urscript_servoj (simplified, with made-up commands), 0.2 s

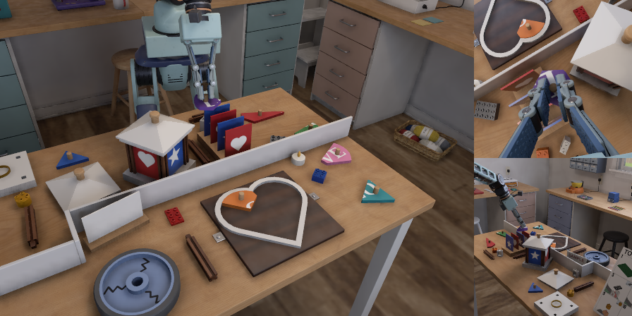R joints 55 41 77 112 108 -45 57, 598 13 202, 49 -1 -87, 0 -100 1, 12. Torso joints 330. Base. Camera 1454 -147 674, -75 22 -62, 25 97 4
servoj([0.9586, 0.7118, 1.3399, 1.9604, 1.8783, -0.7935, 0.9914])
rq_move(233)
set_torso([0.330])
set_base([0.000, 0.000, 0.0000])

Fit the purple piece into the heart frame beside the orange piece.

servoj([0.7829, 0.8008, 1.2406, 1.7848, 1.8486, -0.8328, 0.9514])
rq_move(255)
